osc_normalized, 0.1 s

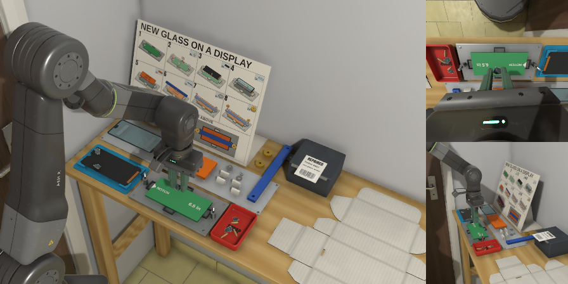R 361 -292 78, 0 1 -100, 46 89 1, 19. Camera -493 -339 1051, 72 -3 -69, -2 -100 2

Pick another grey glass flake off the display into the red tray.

[-0.099, -0.112, -0.001, 0.000, 0.000, 0.000, 0.70]
